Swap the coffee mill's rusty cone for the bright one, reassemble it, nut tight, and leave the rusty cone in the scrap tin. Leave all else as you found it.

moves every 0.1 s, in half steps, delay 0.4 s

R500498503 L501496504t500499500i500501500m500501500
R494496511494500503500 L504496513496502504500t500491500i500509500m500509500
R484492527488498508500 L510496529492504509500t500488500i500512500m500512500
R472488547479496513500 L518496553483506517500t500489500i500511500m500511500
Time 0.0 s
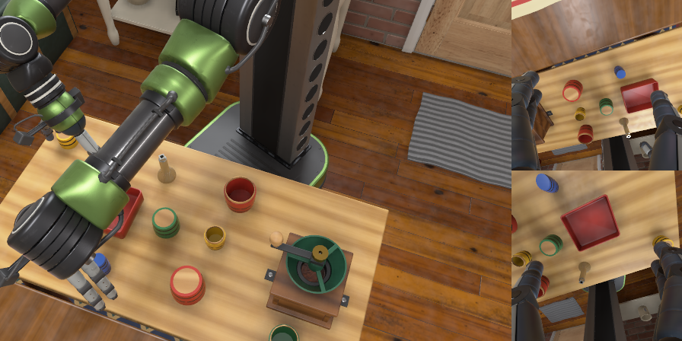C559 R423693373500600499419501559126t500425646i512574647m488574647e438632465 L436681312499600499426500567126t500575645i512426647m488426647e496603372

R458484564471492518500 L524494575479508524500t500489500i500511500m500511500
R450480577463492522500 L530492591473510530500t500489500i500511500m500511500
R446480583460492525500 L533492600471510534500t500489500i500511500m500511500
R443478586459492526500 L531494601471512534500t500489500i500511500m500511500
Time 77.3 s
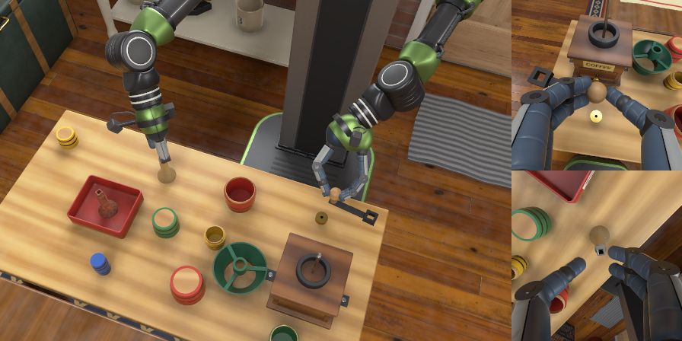C559 R455719390500600500461500592026t500478645i512522647m488521647e497642474 L546710362481564426403500525015t500517645i512486645m488485645e619637463

Rt500504500i500495500m500495500
Rt500504500i500495500m500494500
Rt500504500i500495500m500500499
Rt500501500i500499500m500498499
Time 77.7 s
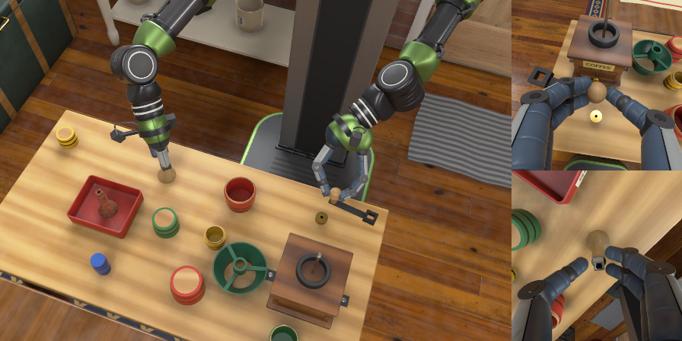C559 R455728391500600500462500592018t500482645i512517647m488517647e496642472 L546710362481564426403500525015t500517645i512486645m488485645e619637463

Rt500504498i500497498m500495498
Rt500506497i500495497m500492497
hold
Rt500506498i500495498m500493498
hold
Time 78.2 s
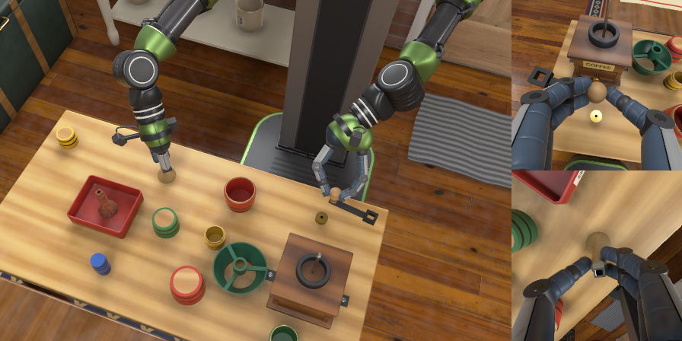C559 R455731391500600500462500592011t500486646i512513647m488514647e495642471 L546710362481564426403500525015t500517645i512486645m488485645e619637463

R501484501
R501462501
R501430501
R501398501
R504376499
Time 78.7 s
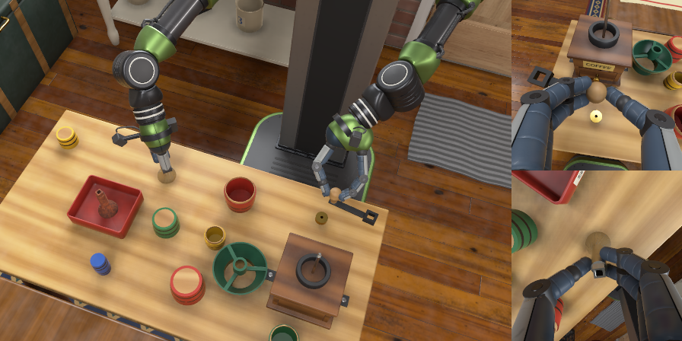C559 R455731391500600500462500592009t500486645i512512646m488512647e495642471 L546710362481564426403500525015t500517645i512486645m488485645e619637463

R510366496t500508497i500494498m500493497
R527372482500492500500t500509496i500493498m500492497
R549390462500482500500
R573412443500470500500t500509496
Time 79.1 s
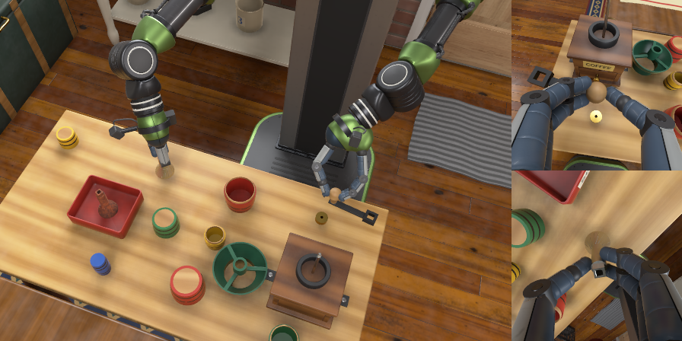C559 R455722390500600500462500592008t500487645i512512646m488512647e497642474 L546710362481564426403500525015t500517645i512486645m488485645e619637463

R590434427500464500500i500493497
R599448419501462499500
R604454415501460499500
R604458415500460497500
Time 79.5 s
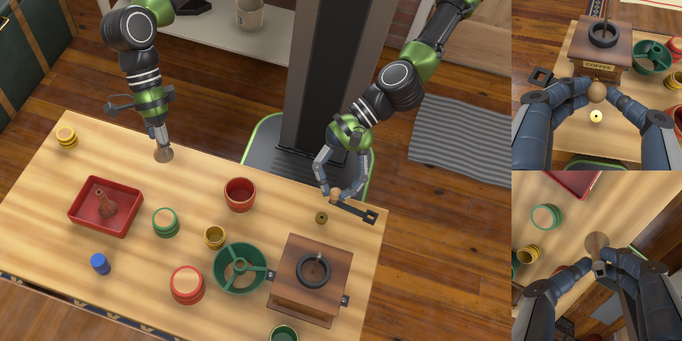C559 R457704389500600500460500592007t500487645i512512646m488512647e499642476 L546710362481564426403500525015t500517645i512486645m488485645e619637463

R605458417499460499500
R605458417499462499500
R605458417499462499500
R604458415499460499500
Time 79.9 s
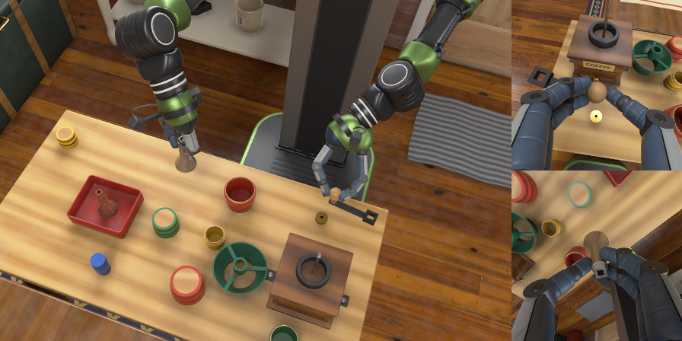C559 R473693375499600500441499581007t500487644i512512646m488512647e495642469 L546710362481564426403500525015t500517645i512486645m488485645e619637463

R604458415499460499500
R605458414499460499500
R607460415499462499500
R607464415499466499500
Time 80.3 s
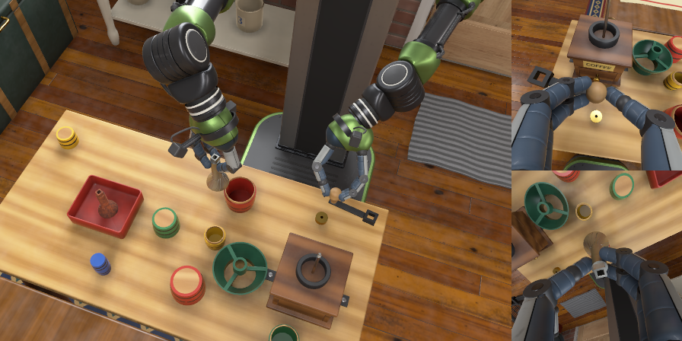C559 R490686362499600500425499566007t500487644i512512646m488512647e494641457 L546710362481564426403500525015t500517645i512486645m488485645e619637463

R607472415500474500500
R605482417500482500500
R604492418
R593496424499496499500
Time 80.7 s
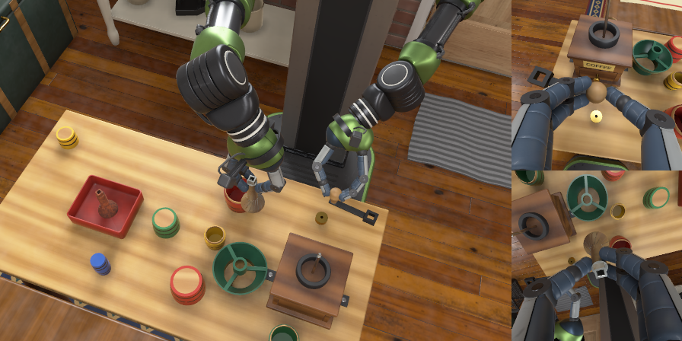C559 R507680347500600500412500547007t500487644i512512646m488512647e496636442 L546710362481564426403500525015t500517645i512486645m488485645e619637463

R577498439
R553498458
R529498479
hold
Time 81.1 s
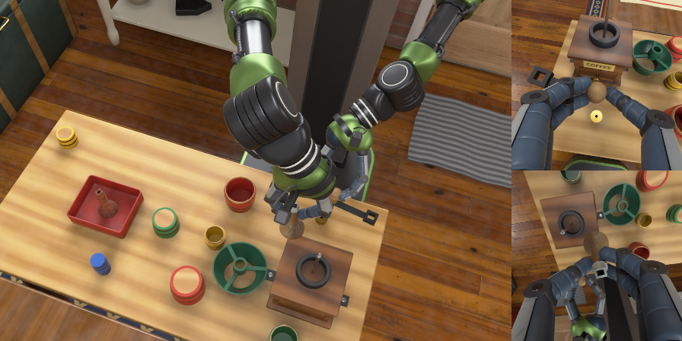C559 R524677334499600501407499536007t500487644i512512646m488512647e501629426 L546710362481564426403500525015t500517645i512486645m488485645e619637463

hold
hold
hold
hold
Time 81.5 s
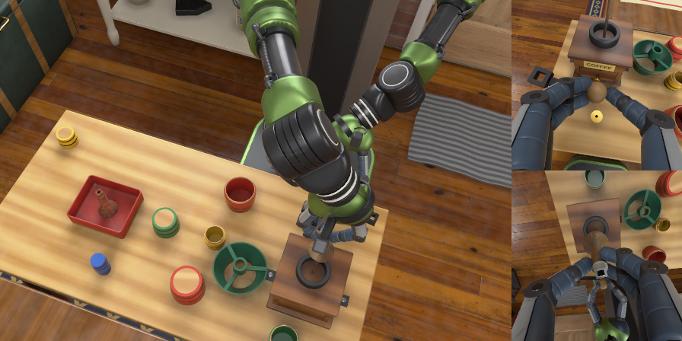C559 R535678325500600501407499536007t500487644i512512646m488512647e505623417 L546710362481564426403500525015t500517645i512486645m488485645e619637463

hold
R497498503
hold
hold
R498500504501502501500
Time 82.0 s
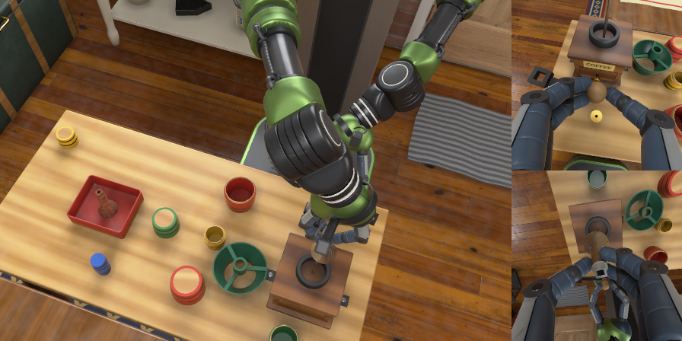C559 R535678325500600500407500536007t500488644i512512646m488512647e506622417 L546710362481564426403500525015t500517645i512486645m488485645e619637463

R499504501504506504500
R499508501505508506500
R499510501504508507500
R500512503503506506500
R500512503501504504500
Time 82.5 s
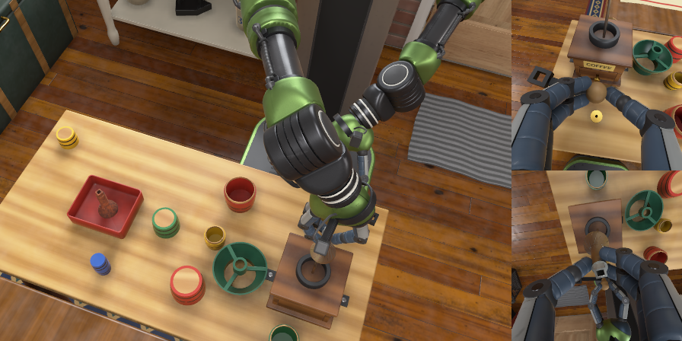C559 R535678325500600500407500536007t500488644i512512646m488512647e506622417 L546710362481564426403500525015t500517645i512486645m488485645e619637463

R500512503
R500512503
R499512501
Rt500508497i500493497m500491496
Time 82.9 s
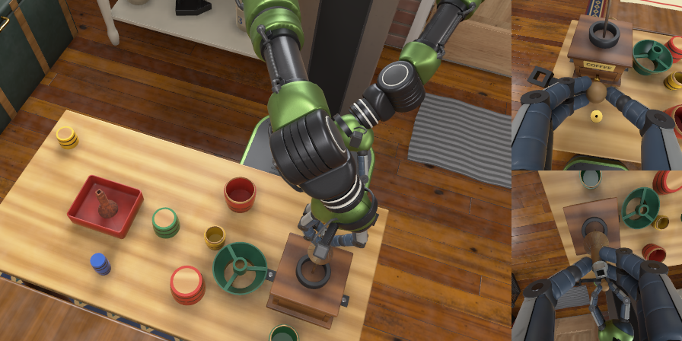C559 R534680325496600503408495540007t500488644i512512646m488512647e507621416 L546710362481564426403500525015t500517645i512486645m488485645e619637463

hold
Lt500484494i500512495
hold
hold
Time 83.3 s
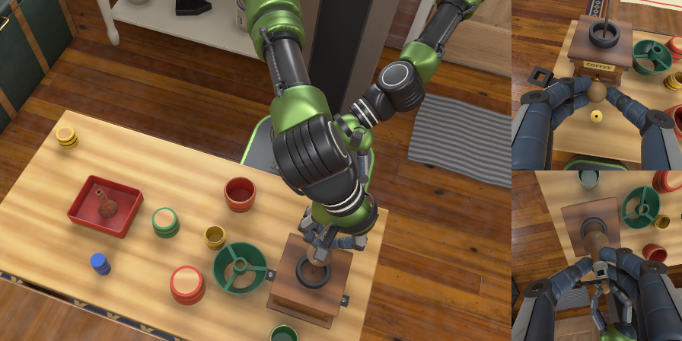C559 R535682325495600503409494540007t500488644i512512646m488512647e507621415 L546710362481564426403500525015t500517645i512486645m488485645e619637463

R498522504
R500546503
R500570503
R500580503500500500500
R500582503
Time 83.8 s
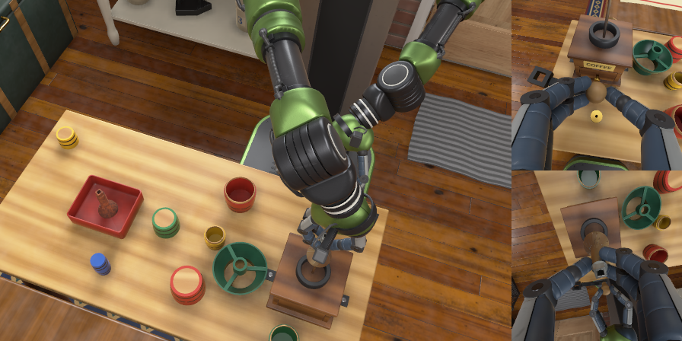C559 R535683324495600503409494541007t500487644i512511646m488511646e507621415 L546710362481564426403500525015t500517645i512485645m488485645e619637463

R498576504
R500560503500500500500
R498546504t500506498i500494498m500494498
R500526503500502500500t500502499i500498499m500498499
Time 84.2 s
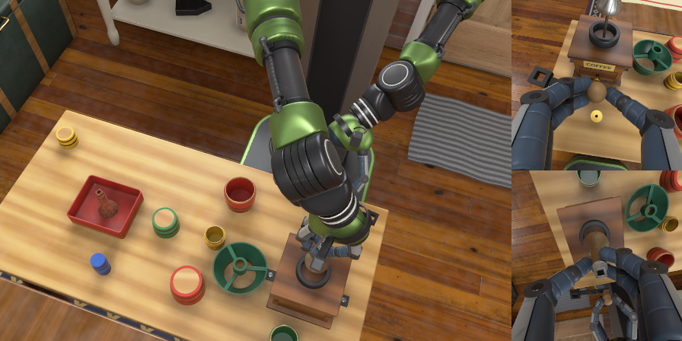C559 R535693324495600504409494540007t500487644i512511646m488511646e507620414 L546710362481564426403500525015t500517645i512485645m488485645e619637463

Rt500499500i500501500m500501500
Rt500498500i500502500m500502500
Rt500497500i500503500m500503500
Rt500496500i500504500m500504500
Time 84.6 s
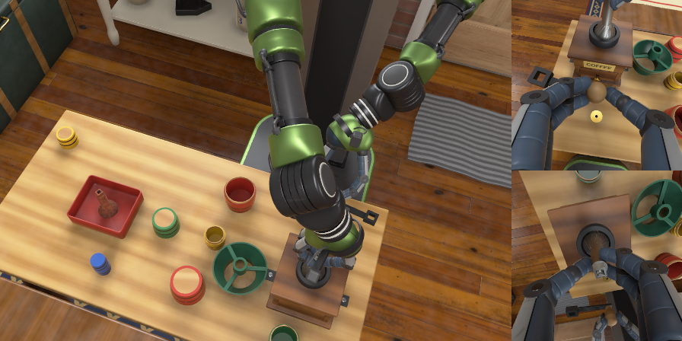C559 R535704324495600504409494540007t500487645i512511646m488511646e508615409 L546710362481564426403500525015t500517645i512485645m488485645e619637463

Rt500494500i500508500m500508500
hold
Rt500496501i500504500m500504500
R498498504
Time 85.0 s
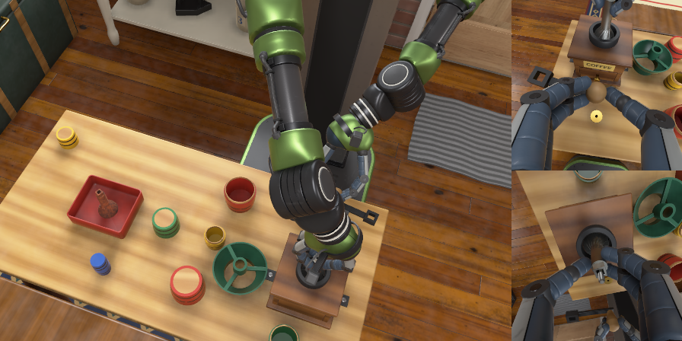C559 R535706324495600504409494541012t500485645i512514646m488514647e508614408 L546710362481564426403500525015t500517645i512485645m488485645e619637463

R498484504
R498458504
R496430504
R494408505
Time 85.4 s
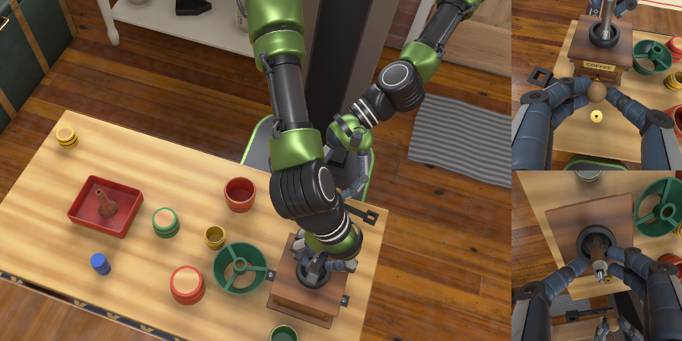C559 R535706324495600504409494541025t500479645i512521646m488521647e508614408 L546710362481564426403500525015t500517645i512485645m488485645e619637463

R481418512493498501500t500494500i500506500m500506500
R464448519480494505500
R445484528467490508500
R432510534457488512500
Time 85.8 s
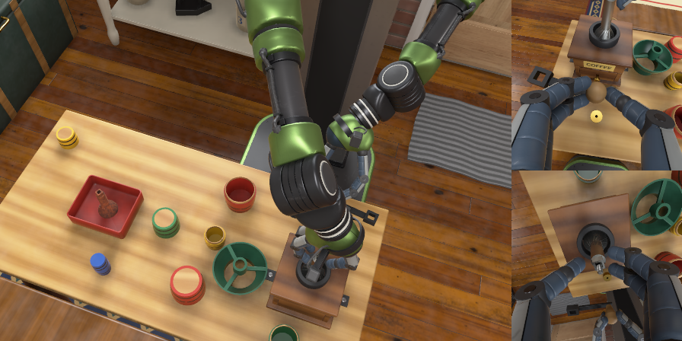C559 R535701324495600504409494541026t500478646i512521646m488521647e508617411 L546710362481564426403500525015t500517645i512485645m488485645e619637463

R424524538453486513500i500501500m500501500
R420532539451486511500
R420534539451486511500
R421536538451486511500
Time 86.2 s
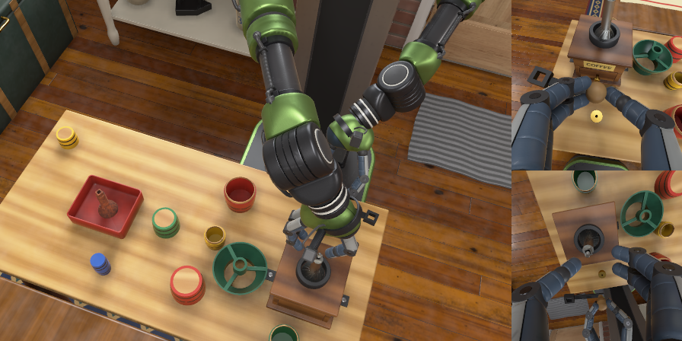C559 R530691326494600495408496539037t500472646i512526646m488526647e505626421 L546710362481564426403500525015t500517645i512485645m488485645e619637463

R426544534451486514500
R432554532451486514500
R440568529451484514500
R450584526451486511500
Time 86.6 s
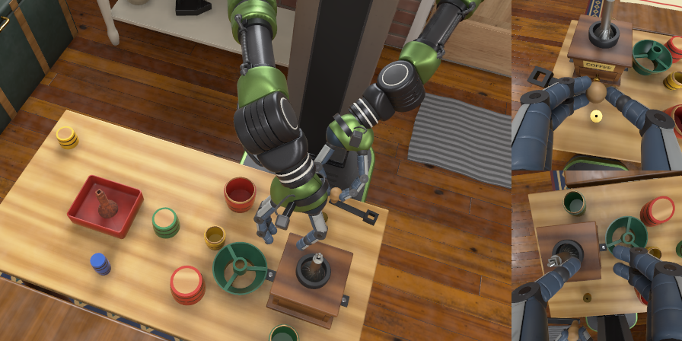C559 R518695331489594469405500533038t500472646i512527646m488527647e500636440 L546710362481564426403500525015t500517645i512485645m488485645e619637463

R461586522456488510500
R468578518463490509500
R478558514473494508500
R485532508484496506500
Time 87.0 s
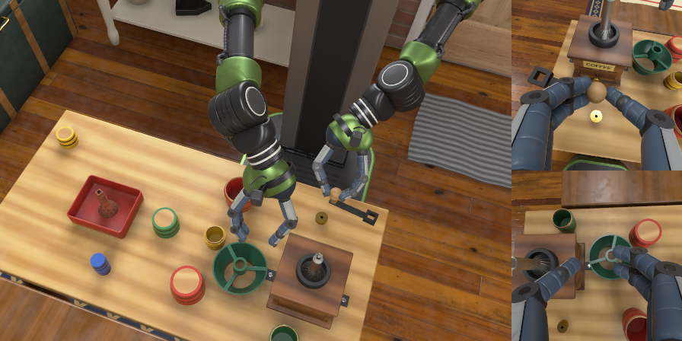C559 R506704335487582444403501524038t500472646i512527646m488527647e497640456 L546710362481564426403500525015t500517645i512485645m488485645e619637463

hold
hold
hold
hold
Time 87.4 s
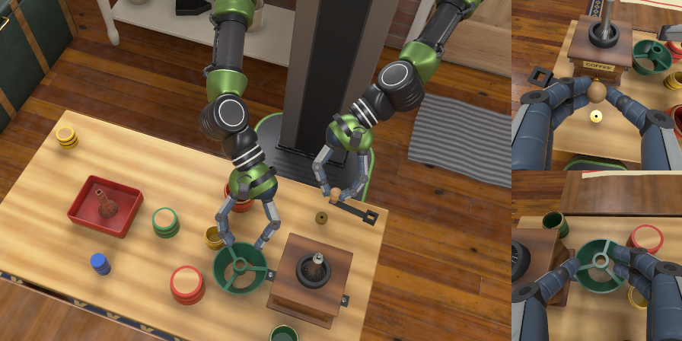C559 R501716338488567427402501518038t500472646i512527646m488527647e496641459 L546710362481564426403500525015t500517645i512485645m488485645e619637463

hold
hold
R501498501
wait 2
R502522493
R499544484
R498558477
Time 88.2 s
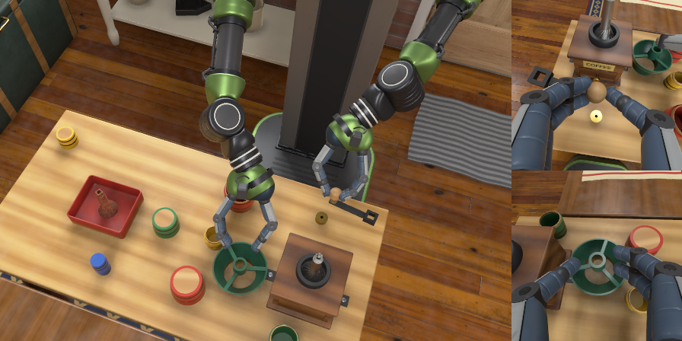C559 R500718338487564425401500517038t500472646i512527646m488527647e496641459 L546710362481564426403500525015t500517645i512485645m488485645e619637463

R497558479t500505500i500496500m500495500
R497554481t500506500i500495500
R496548487t500506500m500495500
R497532494t500506500i500495500m500495500
R499516499500502500500t500506500i500495500m500495500
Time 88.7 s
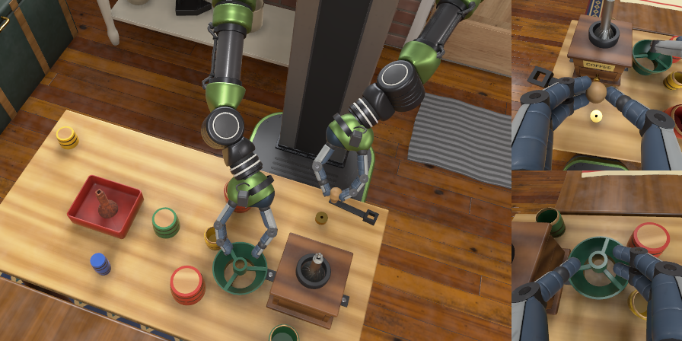C559 R500723336487564424401500517038t500472646i512527646m488527647e495640453 L546710362481564426403500525015t500517645i512485645m488485645e619637463

Rt500501500i500495500m500495500
R500500503500500500500t500504498i500498499m500497499
Rt500510496i500495498m500493497
Rt500516494i500491497m500489496
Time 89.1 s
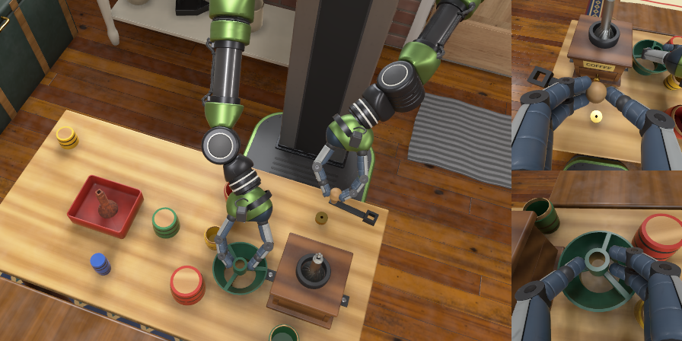C559 R500731333487564424401500517026t500478646i512522646m488521647e494636441 L546710362481564426403500525015t500517645i512485645m488485645e619637463

Rt500516494i500489497m500488496
hold
Li500511496
Ri500490496
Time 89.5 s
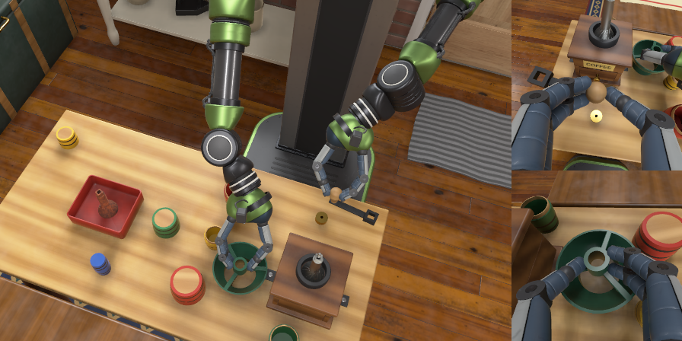C559 R499732333487564424401500517024t500479645i512520646m488520647e494635439 L546710362481564426403500525015t500517645i512485645m488485645e619637463

R500486503
R500462503
R500430500
R500396500
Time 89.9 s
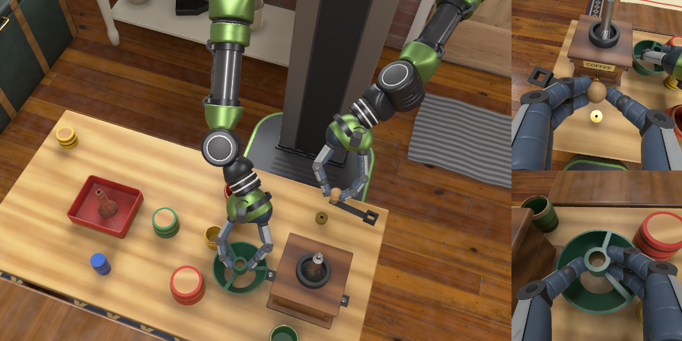C559 R500732333487564424401500517022t500481645i512520646m488520646e494636439 L546710362481564426403500525015t500517645i512485645m488485645e619637463

R500372503
R500360506
R498354504
R499354501
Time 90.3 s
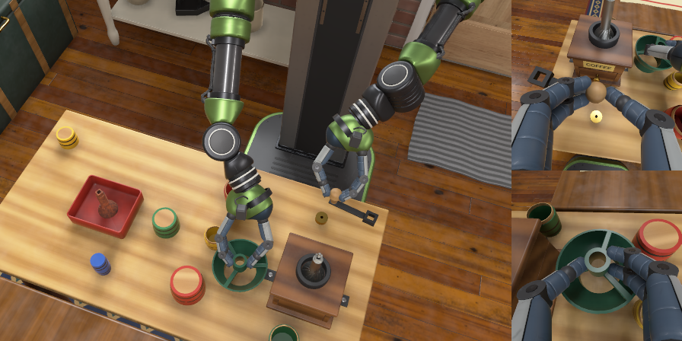C559 R500726333487565425401500517022t500481645i512520646m488520647e495638445 L546710362481564426403500525015t500517645i512485646m488485645e619637463

R509358498
R526364496499498501500
R539384495500490500500
R543414494500476500500
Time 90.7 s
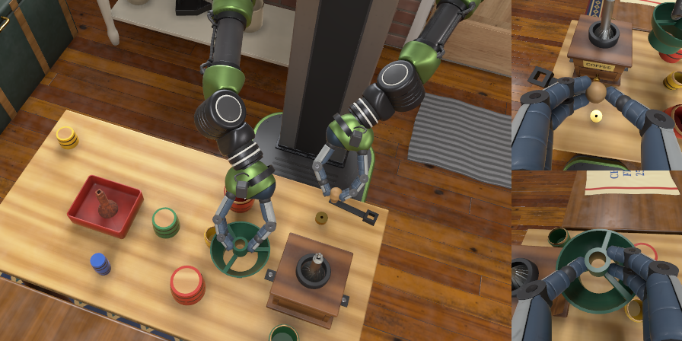C559 R500704333487565425401500517022t500481645i512520646m488520647e496641459 L546710362481564426403500525015t500517645i512485646m488485645e619637463

R544446493500464500500
R549466491499456499500
R553478490497452500500
R559486491499450499500
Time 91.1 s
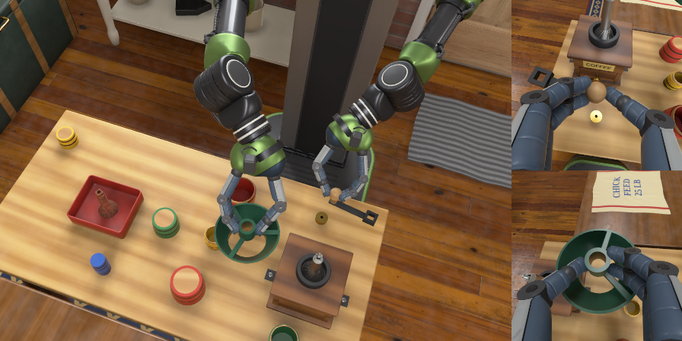C559 R504684332489565424401500514022t500481645i512520646m488520647e497641463 L546710362481564426403500525015t500517645i512485646m488485645e619637463

R564492488500450500500
R567496488500450500500
R570498488500450500500
R570498488500450500500
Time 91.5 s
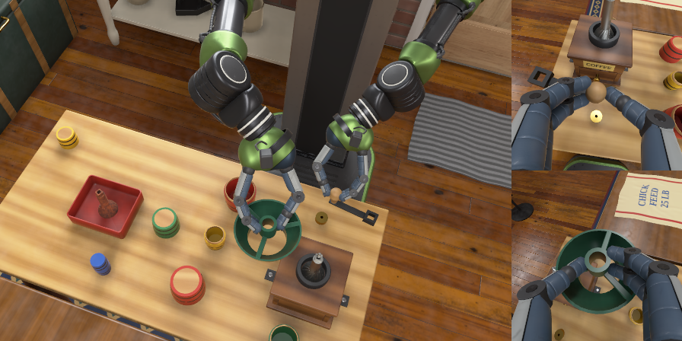C559 R512679330507564424400500490022t500481645i512520646m488520647e496641459 L546710362481564426403500525015t500517645i512485646m488485645e619637463

R566504487499454499500
R557514489499460499500
R541532492500472497500
R523552498500484500500
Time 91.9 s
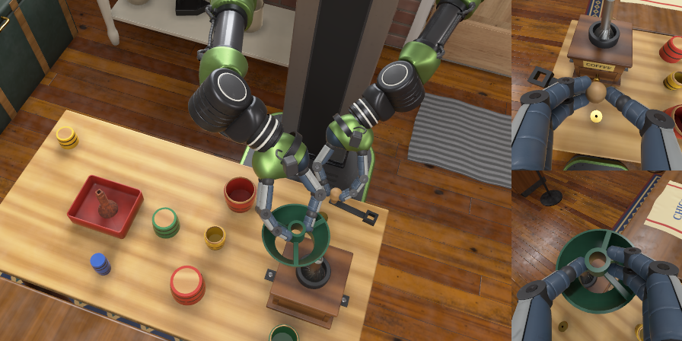C559 R523678328528564429407500463022t500481645i512520646m488520647e496639449 L546710362481564426403500525015t500517645i512485646m488485645e619637463

R510566502
R503568503
R500554503
R498532504500500500500
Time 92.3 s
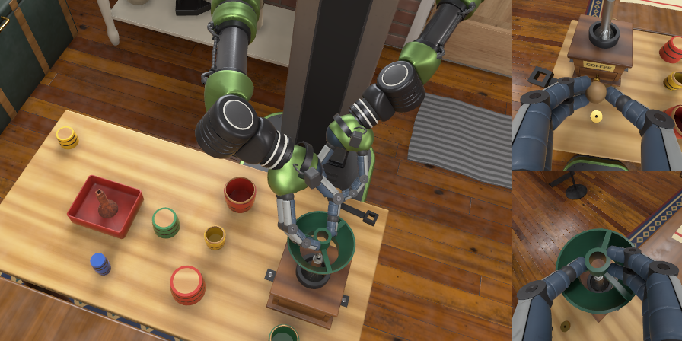C559 R533682326543564436417501445022t500481645i512520646m488520647e496635439 L546710362481564426403500525015t500517645i512485646m488485645e619637463

hold
hold
R500498503
hold
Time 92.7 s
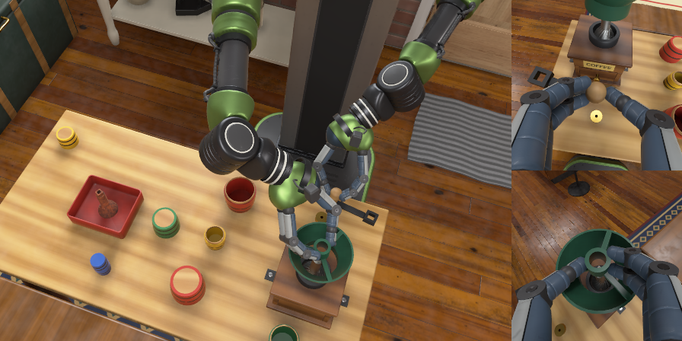C559 R533691326544564437418500443022t500481645i512520646m488520647e496634435 L546710362481564426403500525015t500517645i512485646m488485645e619637463

hold
R500502503501500501500
R501506501501500504500
R501510501503500506500
R501510501
R500512503t500513495i500489496m500487495
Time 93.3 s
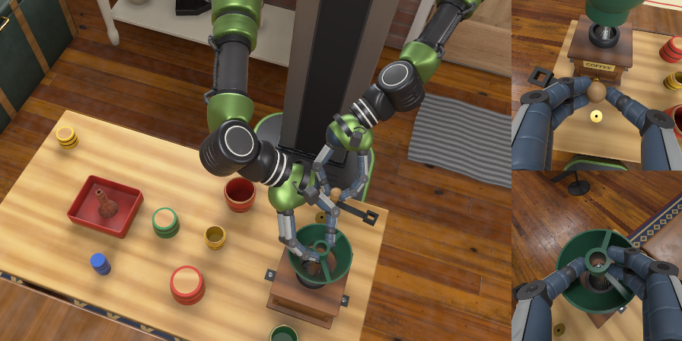C559 R533694326544564437418500443022t500481645i512520646m488520647e496634435 L546710362481564426403500525015t500517645i512485646m488485645e619637463

R500512503
R500512503
R500512503
R498514504
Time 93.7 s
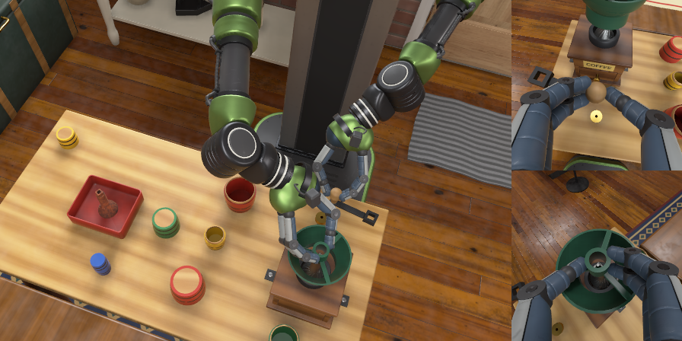C559 R533695326542566438418499443022t500481645i512520646m488520647e497633434 L546710362481564426403500525015t500517645i512485646m488485645e619637463

R500512503
R500512503
R500512503
R500512503
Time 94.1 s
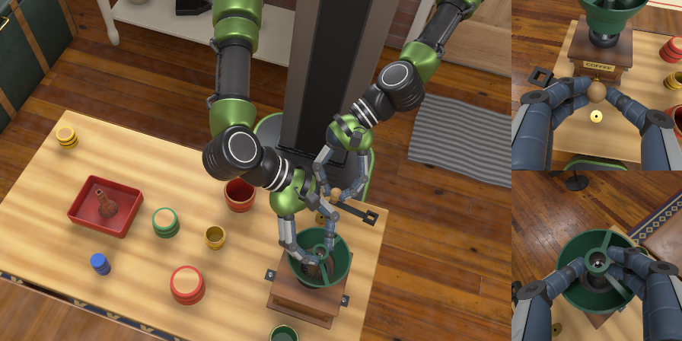C559 R533698326542566438418499443022t500481645i512520646m488520646e497633433 L546710362481564426403500525015t500517645i512485646m488485645e619637463

R500512503
R500512503
R498512504
R498512504
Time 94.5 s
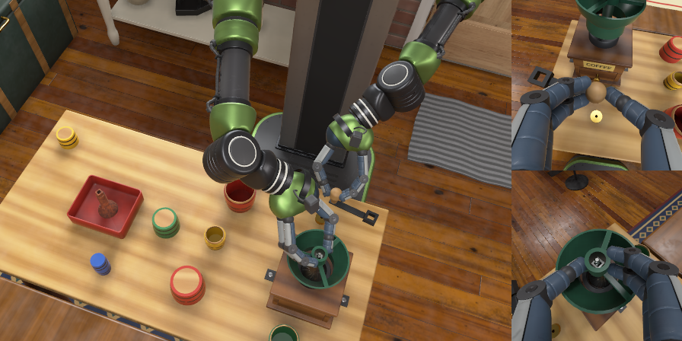C559 R533700326542566438418499443022t500481645i512520646m488520646e497632432 L546710362481564426403500525015t500517645i512485646m488485645e619637463

R498512504
R500512503
R500512503
R500512503
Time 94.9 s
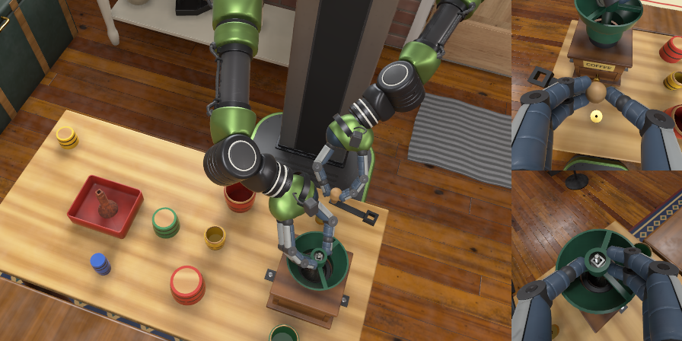C559 R533703326542566438418499443022t500481645i512520646m488520646e497632431 L546710362481564426403500525015t500517645i512485646m488485645e619637463

R500512503
R498508504
R498504504
hold
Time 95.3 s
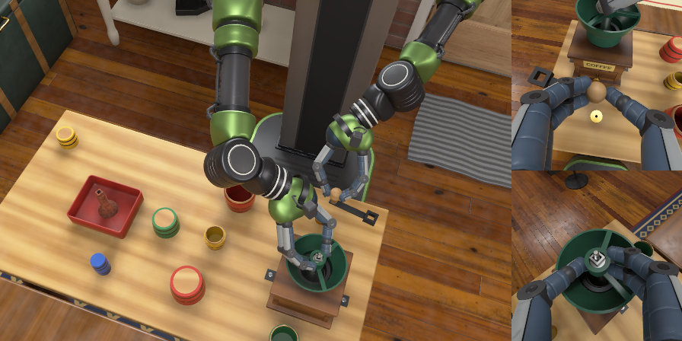C559 R533705326542566438418499443022t500481645i512520646m488520646e496631429 L546710362481564426403500525015t500517645i512485646m488485645e619637463

hold
R500496503
hold
hold
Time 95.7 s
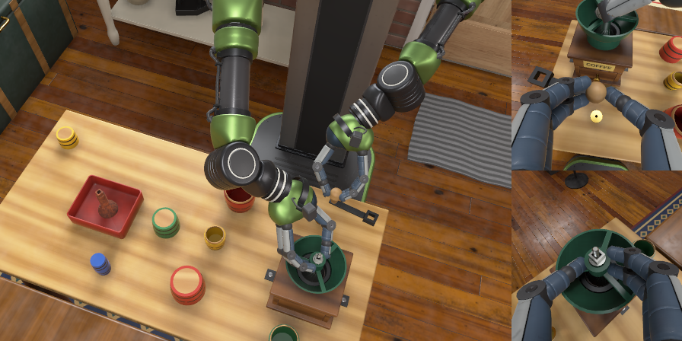C559 R533707326542566438418499443022t500481645i512520646m488519646e496630428 L546710362481564426403500525015t500517645i512485646m488485645e619637463

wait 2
R500500503t500507498i500494498m500494498
R500502503t500499500i500499500m500499500
Rt500498500i500501500m500501500
R498498504t500498500i500503500m500503500
R497478505t500497500i500504500m500504500
R492452512t500494500i500506500m500505500
R484428525i500504500m500504500
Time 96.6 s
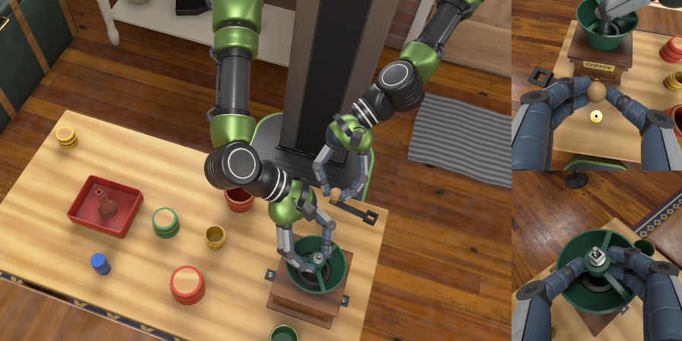C559 R533707326542566438418499443024t500479645i512521646m488520646e496630428 L546710362481564426403500525015t500517645i512485646m488485645e619637463

R474412542 L499494501
R453410561500506500500 L495476497
R431418575497512500500 L485452489
R409440581496522498500 L474420477
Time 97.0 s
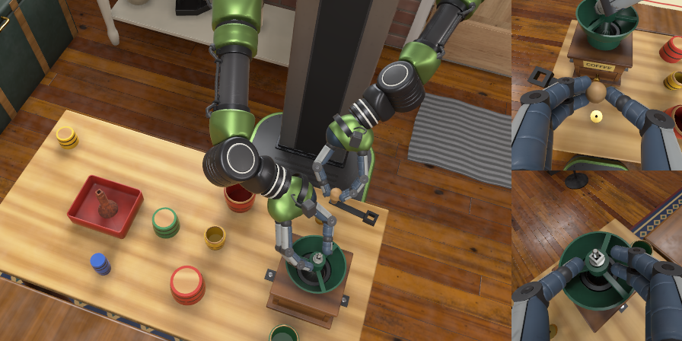C559 R533703327542566438418499443034t500474645i512526646m488525647e496631430 L546710362481564426403500525015t500517645i512485646m488485645e619637463

R392460583495530497500 L462400467
R382476581495536497500 L446400449503492500500
R378484582493540498500 L430416434506484500500
R377488581493540498500 L415446417508476500500
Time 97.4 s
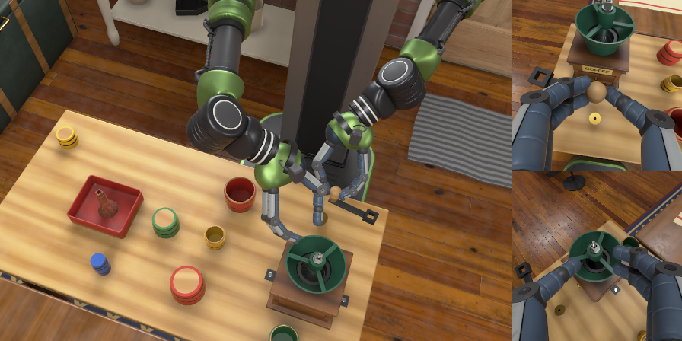C559 R525690336539566436415498447037t500472645i512527646m488527647e495638445 L545706361481564426403500525015t500517645i512485646m488485645e619637463

R377488581493542498500 L404470411510470499500
R378488580493542498500 L402488408510468499500
R379488581493542498500 L404494411511468501500
R381488580493540498500 L419496425508474500500
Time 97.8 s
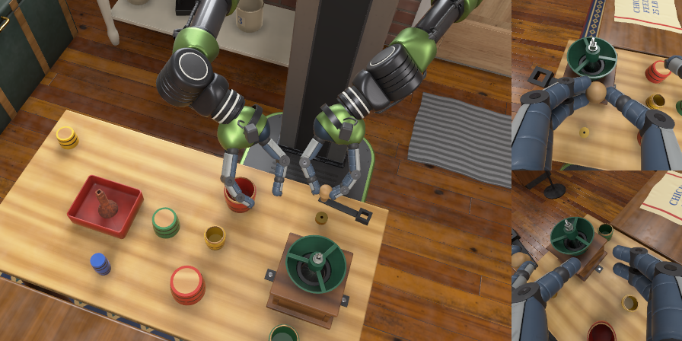C559 R506685349527563427407498464037t500472645i512527646m488527647e495642464 L536691352484566426402499520015t500517645i512485646m488485645e617639457

R387490577493538498500 L435496443507478502500
R403490565493534498500 L461498465
R423492552494528500500
R454494533 L496498496
